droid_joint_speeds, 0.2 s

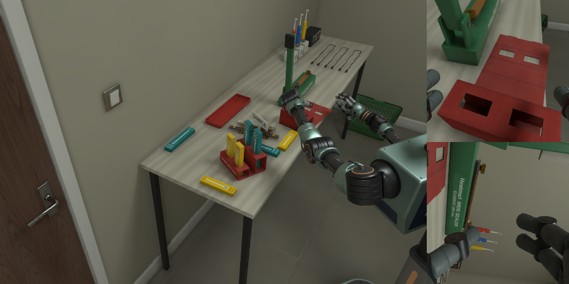R joints 31 15 62 -70 24 66, 796 -299 107, 95 28 12, -20 28 94, 36, tips 0 -27 146, 12 27 147, -12 26 147. L joints 66 -14 38 29 -59 48, 809 -43 147, 56 -61 -56, -73 -68 0, 115, tips 0 66 146, 12 -66 147, -12 -65 147. Torso joints 637. Base. Camera -489 971 1130, 73 -31 -61, -39 -92 0

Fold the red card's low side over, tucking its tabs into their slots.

[0.17, -0.01, -0.38, 0.07, 0.00, -0.06, 0.71, 0.000, 0.000, 0.000, 0.000, 0.000, 0.000, 0.000, 0.000, 0.000, -0.01, 0.00, -0.16, 0.13, 0.09, -0.26, 0.09, 0.000, 0.000, 0.000, 0.000, 0.000, 0.000, 0.000, 0.000, 0.000, 0.000, 0.000, 0.000, 0.00]
